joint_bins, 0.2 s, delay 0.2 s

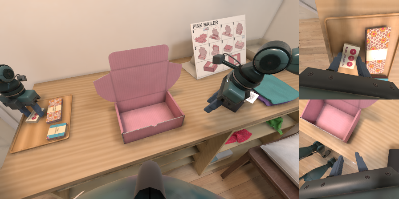R joints 110 62 -114 117 100 -59 -10, 438 -205 155, 17 33 -93, 87 -49 -1, 36. L joints 89 59 -113 61 102 -69 2, 505 505 25, 0 0 -100, 4 -100 0, 44. Torso joints 324. Base. Head 0 45. Camera 111 0 504, 71 0 -70, 0 -100 0

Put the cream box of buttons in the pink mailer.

128 129 128 129 128 128 128 84 146 133 121 141 127 119 135 97 128 128 128 128 128 128
